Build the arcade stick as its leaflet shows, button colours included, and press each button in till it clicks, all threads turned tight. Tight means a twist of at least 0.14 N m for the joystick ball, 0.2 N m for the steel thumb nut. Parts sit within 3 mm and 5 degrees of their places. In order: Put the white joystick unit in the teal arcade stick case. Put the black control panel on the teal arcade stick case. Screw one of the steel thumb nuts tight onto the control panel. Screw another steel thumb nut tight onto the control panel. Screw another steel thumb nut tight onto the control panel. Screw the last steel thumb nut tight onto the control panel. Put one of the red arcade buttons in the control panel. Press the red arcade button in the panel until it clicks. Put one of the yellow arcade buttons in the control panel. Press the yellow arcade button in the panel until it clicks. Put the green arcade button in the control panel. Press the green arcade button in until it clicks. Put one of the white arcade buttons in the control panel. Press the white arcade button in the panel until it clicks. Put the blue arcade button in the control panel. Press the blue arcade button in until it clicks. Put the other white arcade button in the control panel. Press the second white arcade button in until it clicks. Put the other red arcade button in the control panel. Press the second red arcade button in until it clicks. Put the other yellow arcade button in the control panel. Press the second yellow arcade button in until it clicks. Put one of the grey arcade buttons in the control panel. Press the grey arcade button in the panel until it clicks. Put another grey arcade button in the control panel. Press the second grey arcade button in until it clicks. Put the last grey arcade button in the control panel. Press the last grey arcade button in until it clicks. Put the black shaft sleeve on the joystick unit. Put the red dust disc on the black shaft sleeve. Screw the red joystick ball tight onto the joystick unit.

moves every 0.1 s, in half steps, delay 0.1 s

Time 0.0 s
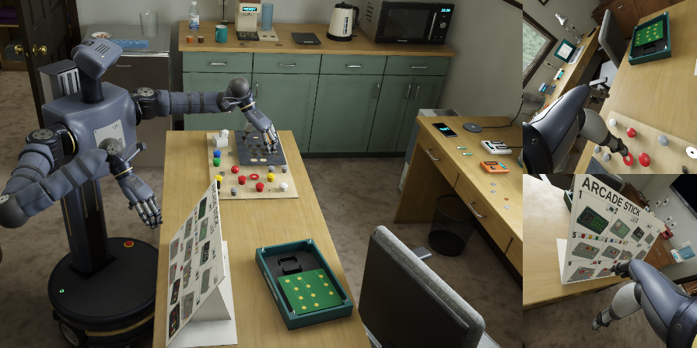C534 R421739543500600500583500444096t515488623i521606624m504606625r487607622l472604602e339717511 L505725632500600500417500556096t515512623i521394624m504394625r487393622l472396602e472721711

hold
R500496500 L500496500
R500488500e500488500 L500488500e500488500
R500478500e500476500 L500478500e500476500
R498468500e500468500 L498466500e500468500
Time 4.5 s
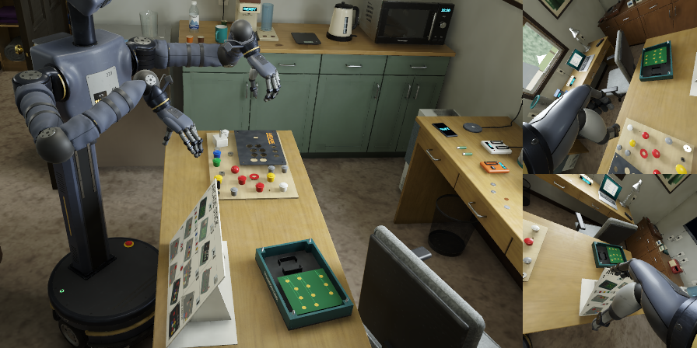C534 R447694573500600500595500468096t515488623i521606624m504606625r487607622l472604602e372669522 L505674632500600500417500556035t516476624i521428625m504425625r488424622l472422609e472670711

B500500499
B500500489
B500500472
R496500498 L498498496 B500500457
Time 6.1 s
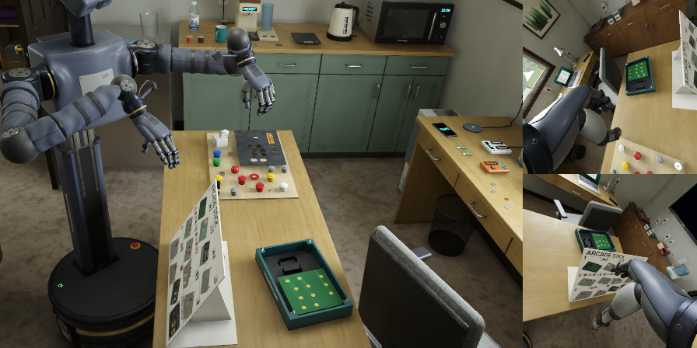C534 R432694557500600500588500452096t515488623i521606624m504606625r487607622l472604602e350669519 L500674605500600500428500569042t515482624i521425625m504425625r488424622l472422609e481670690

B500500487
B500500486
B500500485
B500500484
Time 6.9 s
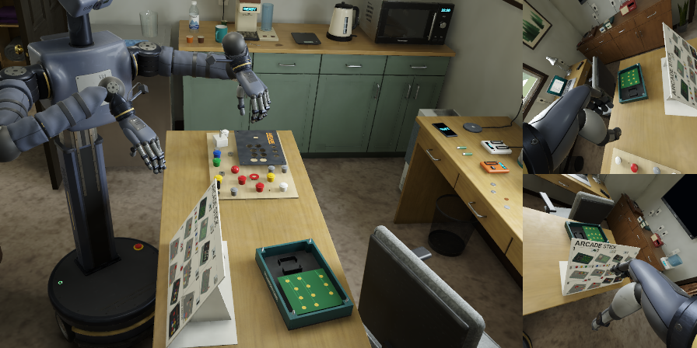C534 R423694550500600500583500444096t515488623i521606624m504606625r487607622l472604602e339669520 L495674592500600500434500575042t515482624i521425625m504425625r488424622l472422609e484670678

B500500482
B500500482
B500500482
B500500482
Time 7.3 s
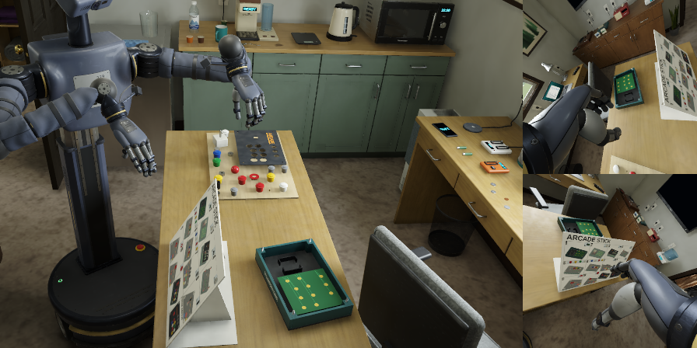C534 R418694546500600500580500440096t515488623i521606624m504606625r487607622l472604602e332669520 L492674584500600500438500579042t515482624i521425625m504425625r488424622l472422609e485670671

B500500483
B500500483
B500500484
B500500485
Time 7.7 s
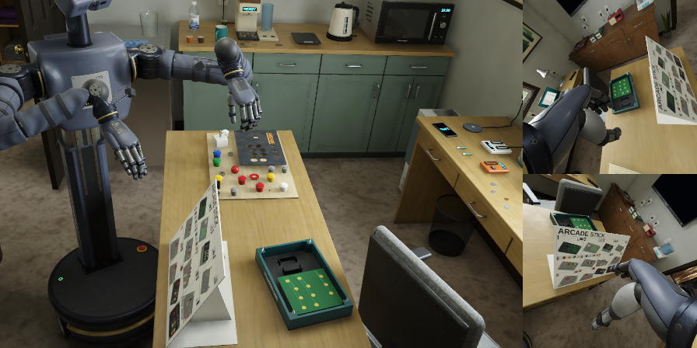C534 R412694543500600500577500436096t515488623i521606624m504606625r487607622l472604602e326669521 L488674577500600500442500582042t515482624i521425625m504425625r488424622l472422609e486670664

B500500486
B500500487
B500500488
B500500489
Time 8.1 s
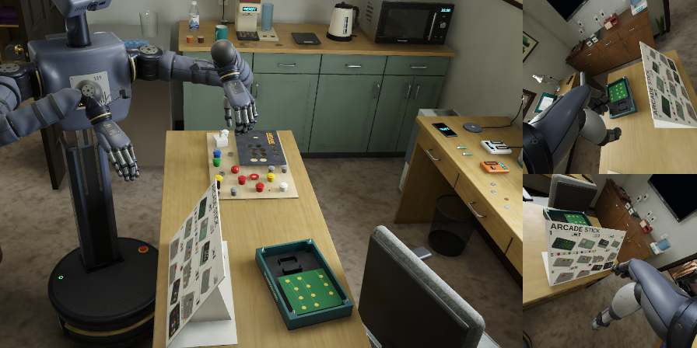C534 R408694540500600500574500433096t515488623i521606624m504606625r487607622l472604602e320669522 L485674571500600500446500584042t515482624i521425625m504425625r488424622l472422609e486670658

B500500490
B500500492
B500500493
B500500495
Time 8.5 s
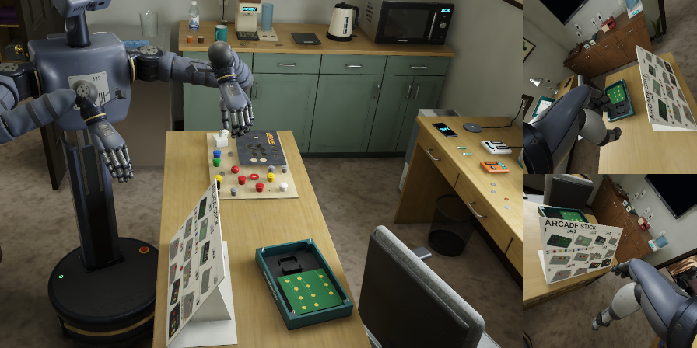C534 R405694538500600500572500431096t515488623i521606624m504606625r487607622l472604602e316669523 L483674567500600500448500585042t515482624i521425625m504425625r488424622l472422609e486670654

B500500496
hold
hold
hold
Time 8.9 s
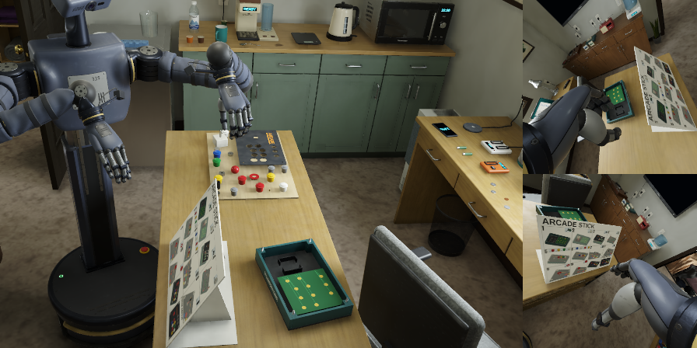C534 R404694538500600500572500430096t515488623i521606624m504606625r487607622l472604602e315669524 L482674566500600500449500586042t515482624i521425625m504425625r488424622l472422609e487670652

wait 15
B497500500
B487500500
B474500500
B468500500
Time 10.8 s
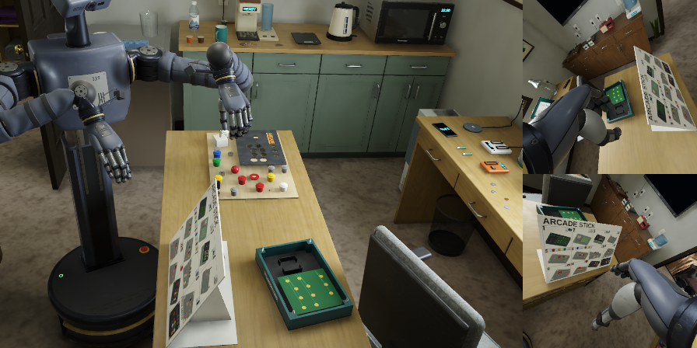C534 R404695539500600500572500430096t515488623i521606624m504606625r487607622l472604602e314669525 L482675567500600500449499586042t515482624i521425625m504425625r488424622l472422609e485670654

B474500500
B488500498
B498500489
B502500473
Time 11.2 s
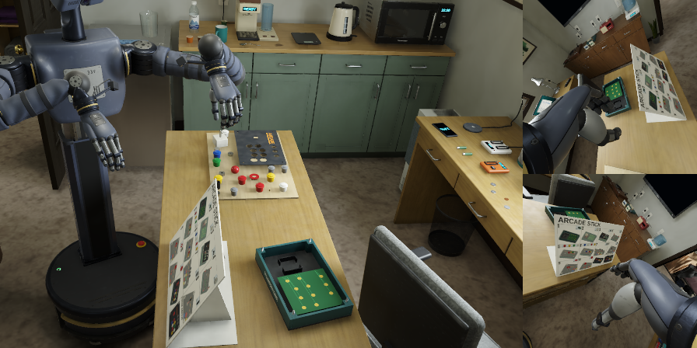C534 R396693551501600499572499430096t515488623i521606624m504606625r487607622l472604602e308669534 L475673579500600499449501586042t515482624i521425625m504425625r488424622l472422609e480670663

B501500456
R490498501 L490496499 B500500443
B500500435
B500500431
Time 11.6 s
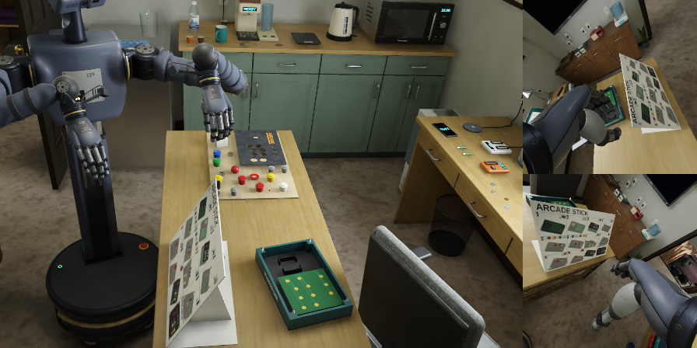C534 R385695542500600500563500422096t515488623i521606624m504606625r487607622l472604602e294669538 L467675560499600500459499591042t515482624i521425625m504425625r488424622l472422609e480670646

B500500431
L506504494 B500500435
B500500444
B500500457
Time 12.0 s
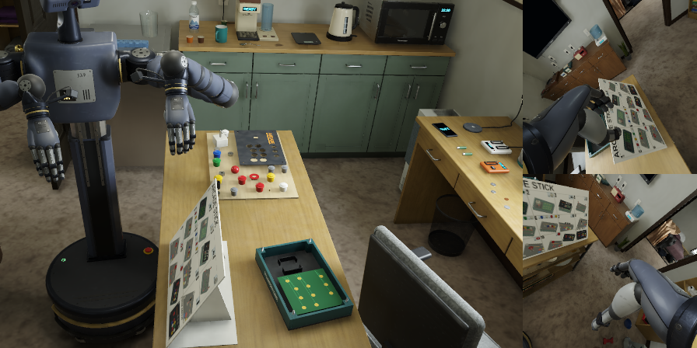C534 R360695536500600500546500411096t515488623i521606624m504606625r487607622l472604602e271669550 L443675538500600500478500598042t515482624i521425625m504425625r488424622l472422609e474670618

B500500473
R504498502 L504500504 B501500489
B507500499
L508502500 B517500502
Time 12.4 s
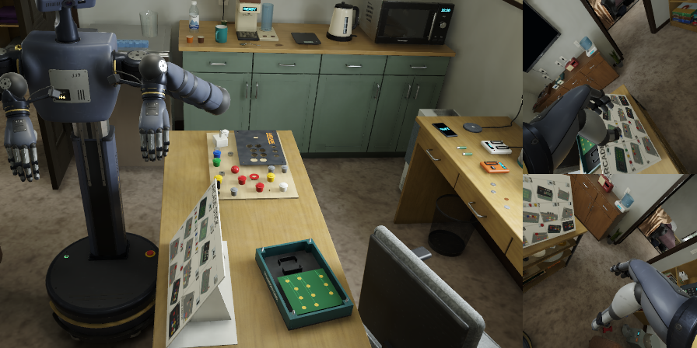C534 R348694535501600500538499408096t515488623i521606624m504606625r487607622l472604602e261669557 L431674529500600500487500599042t515482624i521425625m504425625r488424622l473422609e470670606

B529500501
L499504490 B540500499
B549500499
B557500499
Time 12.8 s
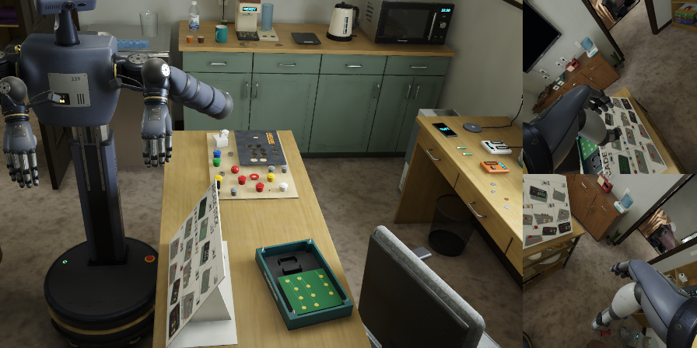C534 R351694525500600499538499408096t515488623i521606624m504606625r487607622l472604602e263669546 L434674520500600500487500599042t515482624i521425625m504425625r488424622l472422609e472670596

B562500499
B565500499
B565500499
B564500498
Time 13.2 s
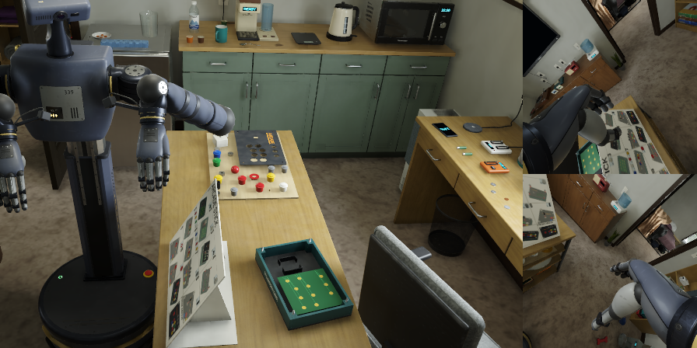C534 R354694498500600500538500407096t515488623i521606624m504606625r487607622l472604602e266669521 L437674493500600500487500599042t515482624i521425625m504425625r488424622l472422609e475670570

B560500498
B554500499
B546500499
B537500499
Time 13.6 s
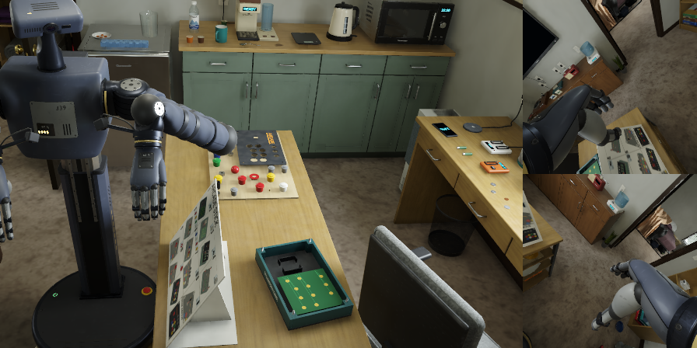C534 R356695472500600500538500407096t515488623i521606624m504606625r487607622l472604602e269669496 L439675466500600500488500599042t515482624i521425625m504425625r488424622l472422609e478670544

B526500499
B514500500
B504500503
B500500511
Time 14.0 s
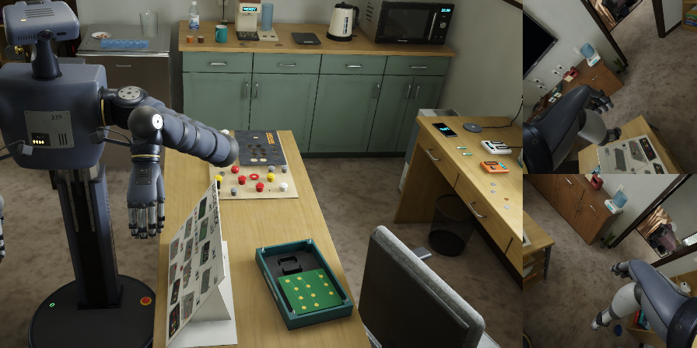C534 R358695460500600500537500407096t515488623i521606624m504606625r487607622l472604602e270669484 L441675454500600501488499599042t515482624i521425625m504425625r488424622l472422609e479670532

B499500522
R504500500 L504500502 B500500534
B500500545
B500500555
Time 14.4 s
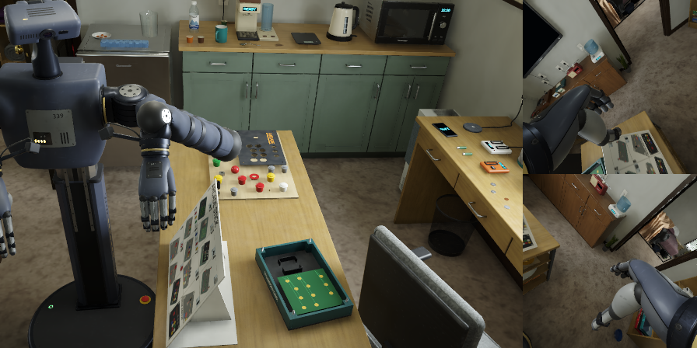C534 R364694462500600500543499410096t515488623i521606624m504606625r487607622l472604602e276669480 L448674461500600500482500598042t515482624i521425625m504425625r488424622l472422609e482670540

R504498502 L502500504 B500500563
L502498506 B500500569
B500500574
R500500502 B500500578
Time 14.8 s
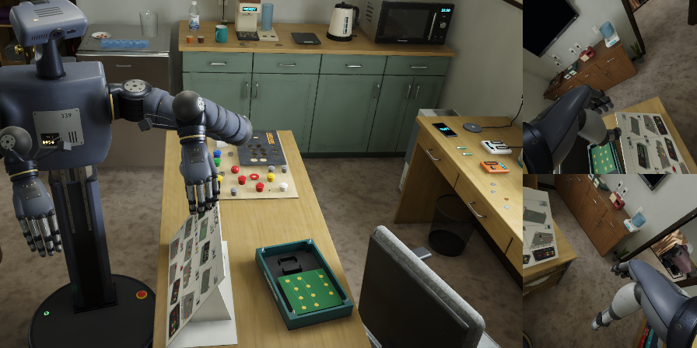C534 R387694466500600500558500419096t515488623i521606624m504606625r487607622l472604602e297669468 L469674480500600500465500594042t515482624i521425625m504425625r488424622l472422609e488670564

L500500500 B500500580
B500500580
B500500578
B500500575
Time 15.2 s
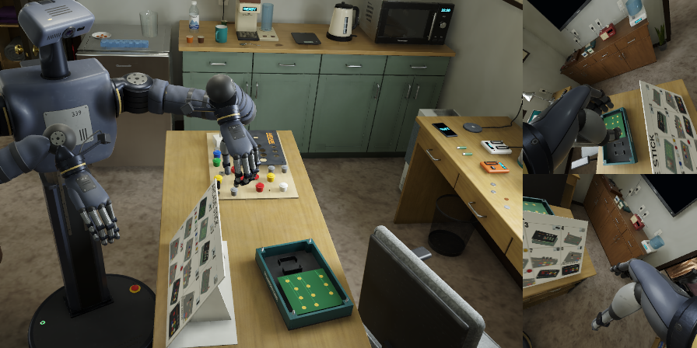C534 R414694478500600500575500434096t515488623i521606624m504606625r487607622l472604602e326669458 L491674511500600500444500583042t515482624i521425625m504425625r488424622l472422609e490670597

B500500569
B500500563
B500500554
R498500498 B500500545
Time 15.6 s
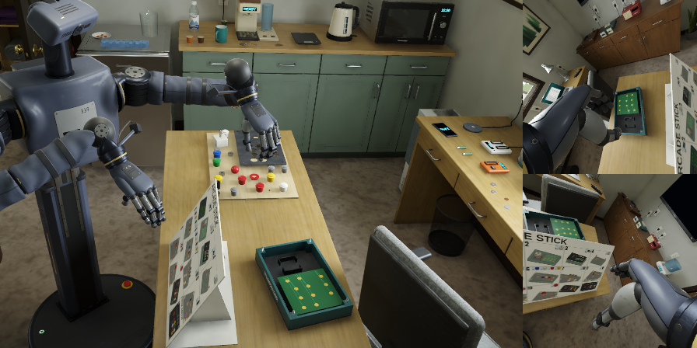C534 R435694493500600500587500451096t515488623i521606624m504606625r487607622l472604602e353669456 L503674541500600500428500569042t515482624i521425625m504425625r488424622l472422609e484670625

L498500498 B500500534
L498498496 B500500523
B500500511
R496500496 L496500494
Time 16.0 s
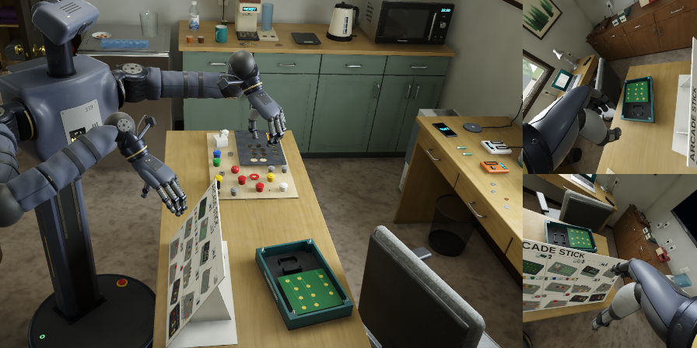C534 R445694503500600500592500461096t515488623i521606624m504606625r487607622l472604602e367669457 L507674558500600500421500561042t515482624i521425625m504425625r488424622l472422609e479670639

hold
L498500498
hold
hold
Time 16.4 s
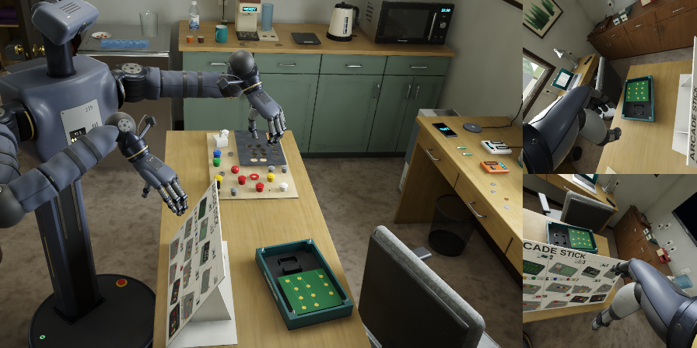C534 R445694503500600500592500462096t515488623i521606624m504606625r487607622l472604602e367669457 L507674558500600500421500561042t515482624i521425625m504425625r488424622l472422609e479670640

L500500500
L504502496500502500500
L513510489500508500500e500514492
L525520480498516500500e501528484
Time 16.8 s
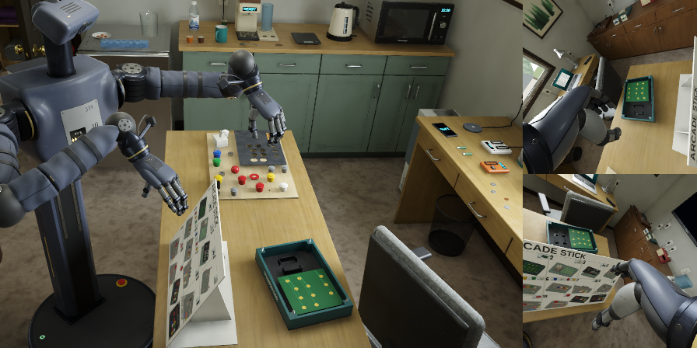C534 R445694503500600500592500462096t515488623i521606624m504606625r487607622l472604602e367669457 L507674558500600500421500561042t515482624i521425625m504425625r488424622l472422609e479671639

L538534472498522500500e502538474
L550550467498526500500e500552466
L560568468498530500500e496560464
L564590470496532498500e490570463
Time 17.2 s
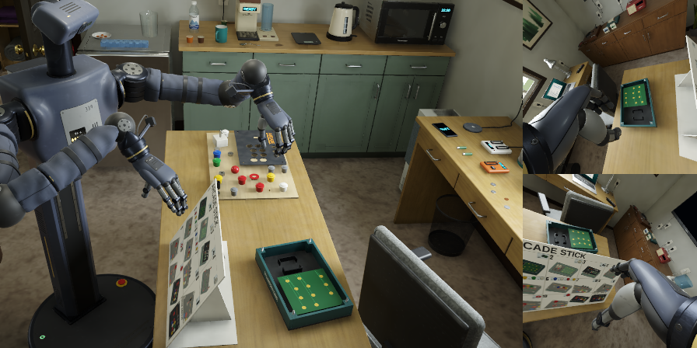C534 R445694503500600500592500462096t515488623i521606624m504606625r487607622l472604602e367669457 L515681552500600499431501573042t515482624i521425625m504425625r488424622l473422609e480678634

L566612476496530498500e484578463
L563636484498528498500e476584464
L556654495498526496500e470586468
L544668507500522496500e464586474
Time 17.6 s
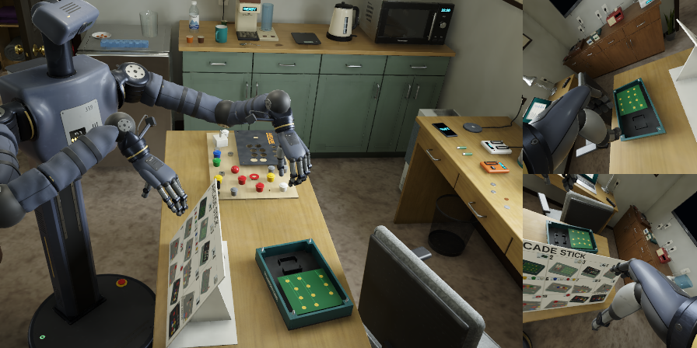C534 R445694503500600500592500462096t515488623i521606624m504606625r487607622l472604602e367669457 L529704547499600497449502586042t515482624i521425625m504425625r488424622l472422609e477694626

L529672516502518498500e459580479
L515664521502516498500e459570483
L503646524504512498500e463558490
L493618524504508498500e468546494
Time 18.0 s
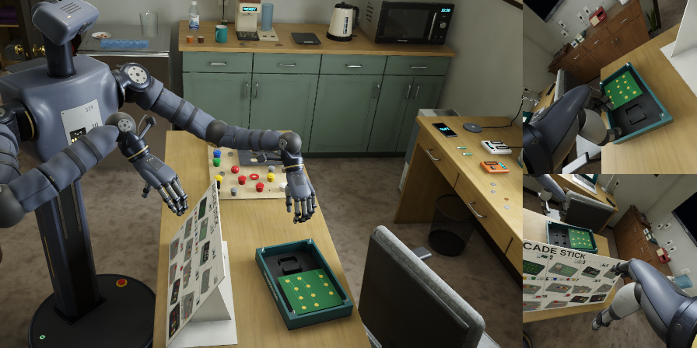C534 R445694503500600500592500462096t515488623i521606624m504606625r487607622l472604602e367669457 L536739549500600498462502593042t515482624i521425625m504425625r488424622l473422609e469710620

L491582517502506498500e476532497
L493542510502504500500
L498514504
hold
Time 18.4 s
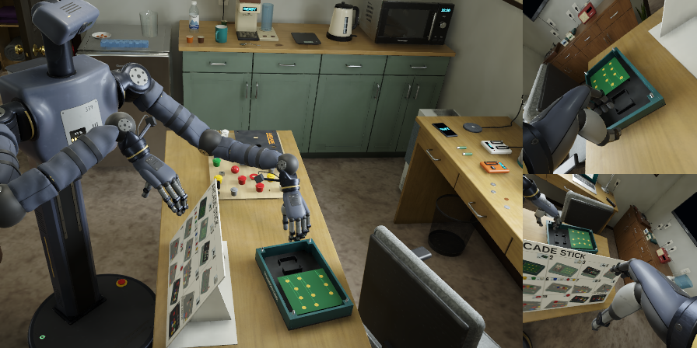C534 R445694503500600500592500462096t515488623i521606624m504606625r487607622l472604602e367669457 L534758553500600500467500594042t515482624i521425625m504425625r488424622l473422609e463717620

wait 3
L500498500
hold
L500498500
hold
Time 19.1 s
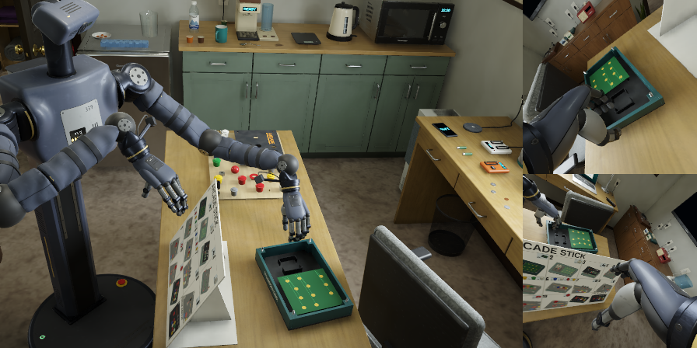C534 R445694503500600500592500462096t515488623i521606624m504606625r487607622l472604602e367669457 L534758553500600500467500594042t515482624i521425625m504425625r488424622l473422609e464717619

hold
L498510498t500497500i500502500m500502500r500503500l500503500
L496524494t500495500i500504500m500504500r500505500l500506500
L496540494t500495500m500504500r500505500
L500548498t500496500i500504500m500504500r500505500l500505500
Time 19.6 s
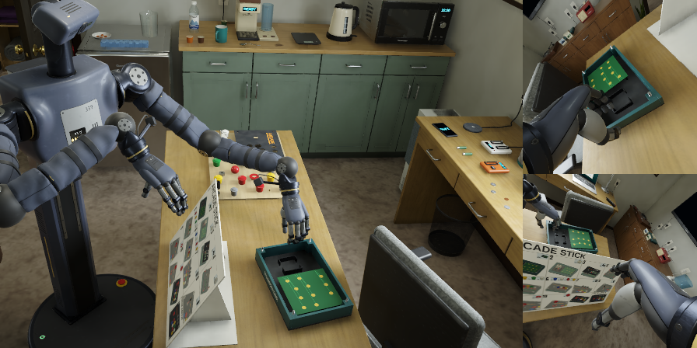C534 R445694503500600500592500462096t515488623i521606624m504606625r487607622l472604602e367669457 L534762552500600500467500594036t515478624i521427625m504427625r488427622l472426609e463718619

L500548500498500498500t500496500i500504500m500504500r500505500l500505500
L500544500t500496500i500504500m500504500r500505500l500505500
L498532500t500496500i500504500m500504500r500505500l500505500
L500518500t500496500i500504500m500504500r500505500l500505500
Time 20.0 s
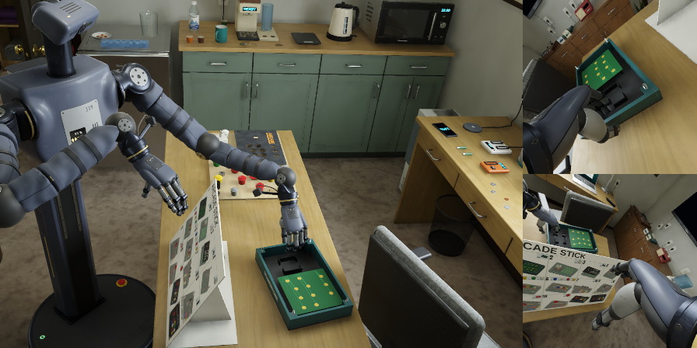C534 R445694503500600500592500462096t515488623i521606624m504606625r487607622l472604602e367669457 L534771552500600499467501594027t515474624i521432625m504432625r488433622l472432609e462719617

L500508500t500496500i500504500m500504500r500505500l500505500
Lt500496500i500504500m500504500r500505500l500505500
Lt500496500i500504500m500504500r500505500l500505500
Lt500496500i500504500m500504500r500505500l500505500
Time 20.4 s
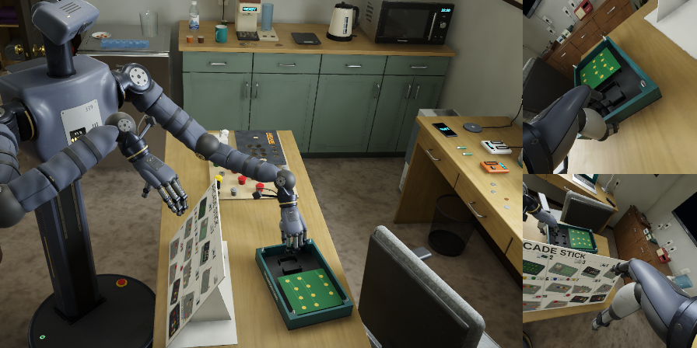C534 R445694503500600500592500462096t515488623i521606624m504606625r487607622l472604602e367669457 L534773552500600499467501594017t515469624i521437625m504437625r488439622l472438609e461720616

Lt500496500i500504500m500504500r500505500l500505500
Lt500496500i500504500m500504500r500505500l500505500
Lt500496500i500504500m500505500r500505500l500505500
Lt499500500i500504500m500505500r500505500
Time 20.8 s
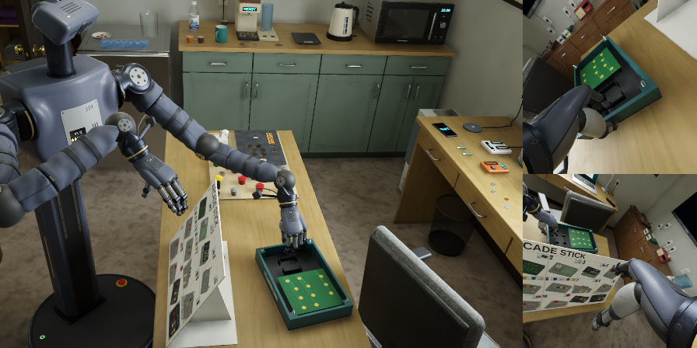C534 R445694503500600500592500462096t515488623i521606624m504606625r487607622l472604602e367669457 L534773552501600499467501594009t515466625i521442625m504442625r488445622l472444609e461720616

Lt500501500i500505500m500505500r500500499
Li500505500m500505500r500500499l501500500
Li500505500m499500500
Lt501487496i500504498m500502498r500502499l501501500
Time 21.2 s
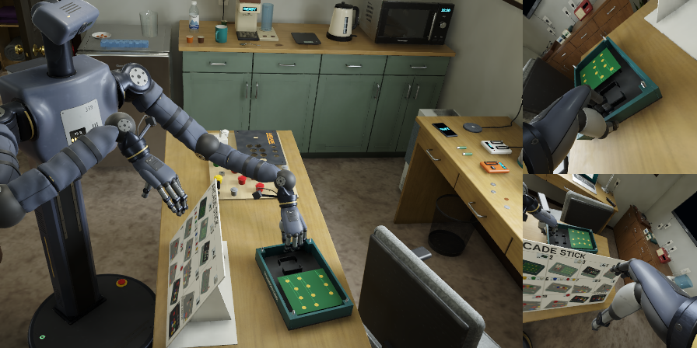C534 R445694503500600500592500462096t515488623i521606624m504606625r487607622l472604602e367669457 L534773552501600499467501595006t515467625i521446626m504446626r487445622l472446609e461720616

Lt502474490i499510495m500505497r501503499
Lt504464483i499516491m501510495r501504498l500502499
Li499517491r501504498l500502499
L498500508m501510495
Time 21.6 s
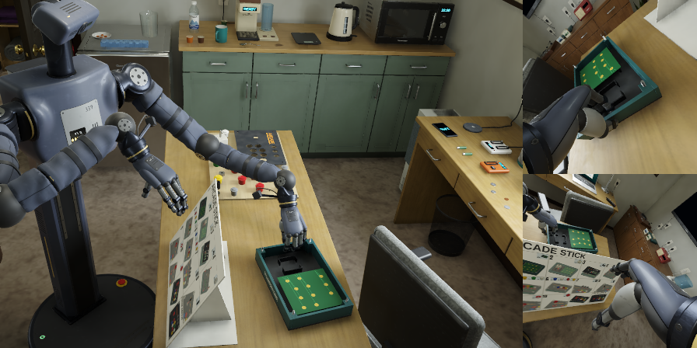C534 R445694503500600500592500462096t515488623i521606624m504606625r487607622l472604602e367669457 L534773552501600499467501595002t516464624i525447625m504446625r488446621l473446609e461720616

L495498524i494517492
L493500546l501502499
L490500571t504470485i498520491m501513494l502504499
R498496508 L488500591t504469484i497520491m501512494r500505498l501503499
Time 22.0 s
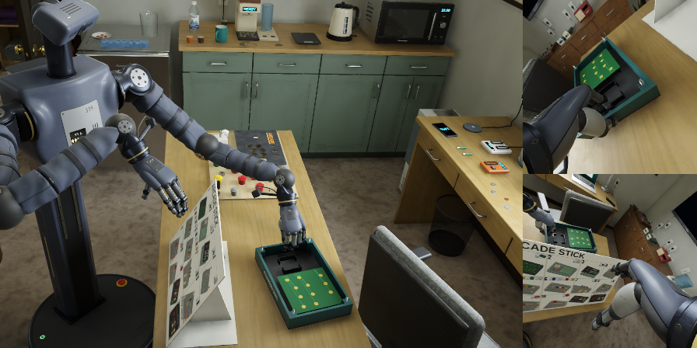C534 R445695502500600500592500461096t515488623i521606624m504606625r487607622l472604602e367669457 L533773555501600498469502595002t515460623i522443626m504443626r488443622l472444610e460721619

R499496512 L490500604
R499496512 L490502604
L488502597504498502500
L486500593504500502500i490519492
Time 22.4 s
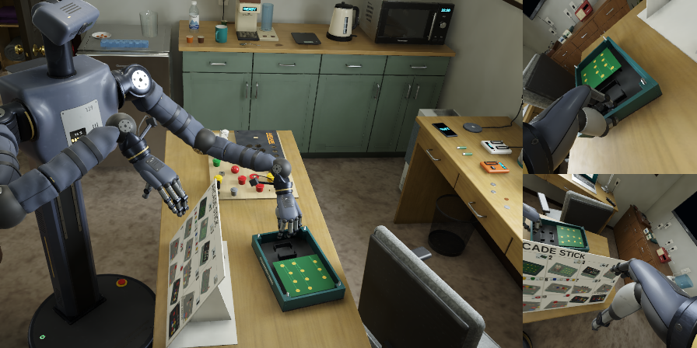C534 R445694503500600500592500461096t515488623i521606624m504606625r487607622l472604602e367669457 L531773572501600498468502595002t518460623i530444626m504443626r487443622l474443610e457723632

L486502591
L488502593
L488502597502498500500
L488502599502498500500i494522490
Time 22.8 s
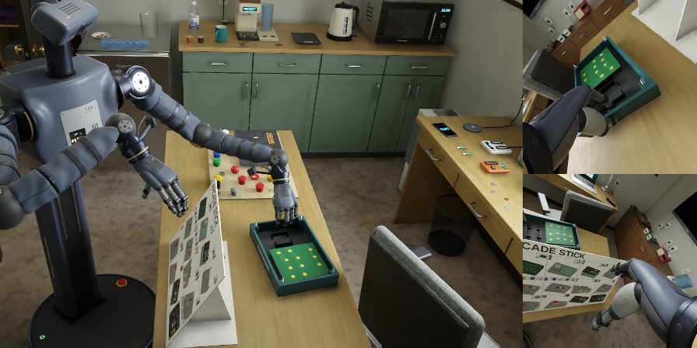C534 R445695502500600500592500461096t515488623i521606624m504606625r487607622l472604602e367669457 L528773586501600499470501595002t517458623i526441627m504441627r486441623l473442610e453723644

R498498506 L488502597
L488502595
R496498504 L488502591504498502500
L488502591
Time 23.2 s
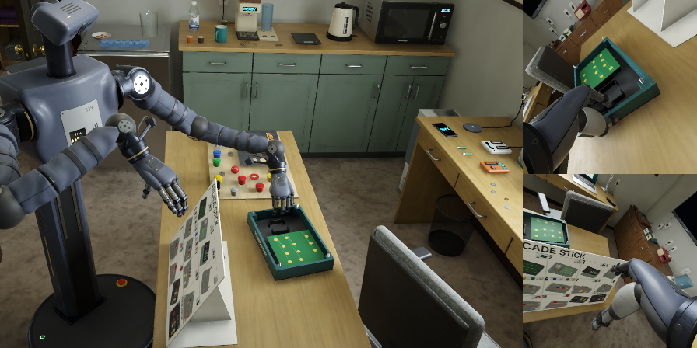C534 R445695502500600500592500462096t515488623i521606624m504606625r487607622l472604602e367669457 L526773602501600498470502595002t517458623i526441627m504441627r486441623l473442610e448722654

L489502589
L489502579502498500500
L492502566
L495502550
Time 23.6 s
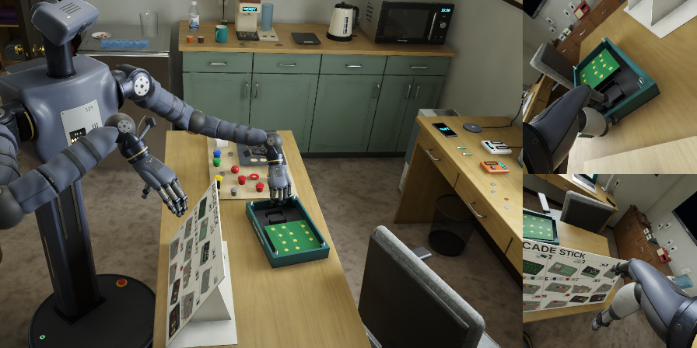C534 R445695502500600500592500462096t515488623i521606624m504606625r487607622l472604602e367669457 L524773616501600498471502596002t517458623i526441627m504441627r486441623l473442610e445720662

L498502534
hold
hold
hold
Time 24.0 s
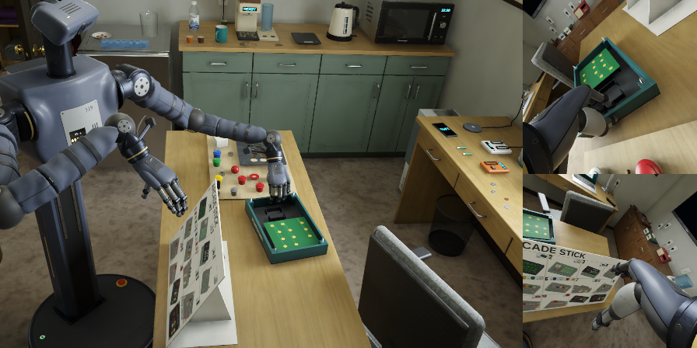C534 R445695503500600500592500462096t515488623i521606624m504606625r487607622l472604602e367669457 L524773619500600499471501596002t517458623i526441627m504441627r486441623l473442610e444719664

L499500514t501482492i495514495m500509496r501504498l500503499
R500498504 Lt500497499i499502499m500502499r500501500l500501500
L499498514t500501500i501499500m500499500r500499500l500499500
Lt500503500i502498500m501498500r500498500l500497500
L499498512t500504500i501498499m500498499r500497499l500498500
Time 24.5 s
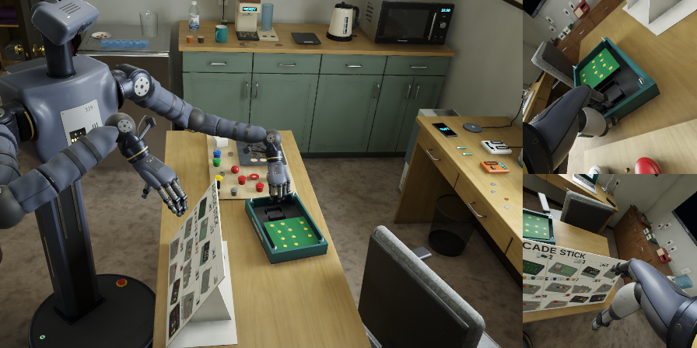C534 R445694503500600500592500462096t515488623i521606624m504606625r487607622l472604602e367669457 L523773619500600499471501596005t517458623i526438627m503439627r486439623l473440610e444719664

L499494512t500507501i499496499m500497499r500495499l499492500
L495480520t499516501i499490498m500489498r501492499l499489499
L488464529t499523501i496483497m501482497r501481498l500480498
L477460545500486500500t499529501i494476496m501478496r501476497l501473496
